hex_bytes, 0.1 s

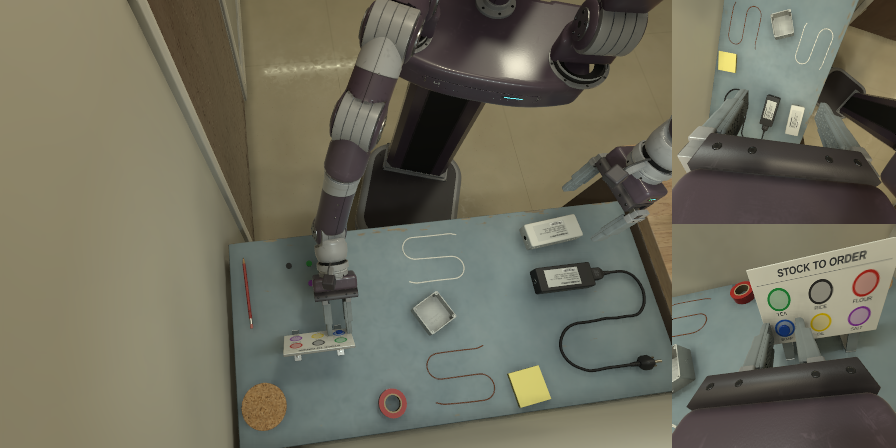R 46 1057 131, 11 47 -88, -99 0 -13, 32. L 474 756 302, -25 95 -20, -25 13 96, 94. Base. Camera 1124, 3 94 34, 100 -4 0

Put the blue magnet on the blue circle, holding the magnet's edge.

8097FB7BC800800800906800800800800800800000800800800
